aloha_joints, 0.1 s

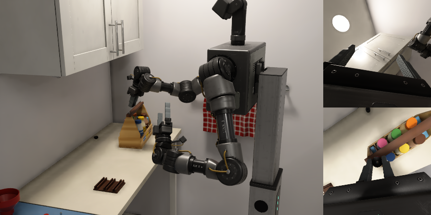R joints 53 -1 -40 70 68 -108 155, 690 -142 267, 36 -4 -93, -11 -99 0, 24. L joints -25 22 9 120 -31 64 111, 303 240 378, 26 -59 77, 56 -55 -62, 110. Torso joints 937. Base. Camera -344 1582 824, 42 -86 -28, -90 -44 -1
[-0.441, 0.380, 0.157, 2.098, -0.547, 1.114, 1.937, 1.00, 0.919, -0.019, -0.702, 1.225, 1.184, -1.893, 2.703, 0.22, 0.937, 0.000, 0.000, 0.000]

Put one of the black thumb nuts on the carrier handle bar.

[-0.441, 0.380, 0.156, 2.100, -0.548, 1.112, 1.936, 1.00, 0.951, -0.088, -0.715, 1.110, 1.198, -1.864, 2.782, 0.00, 0.937, 0.000, 0.000, 0.000]
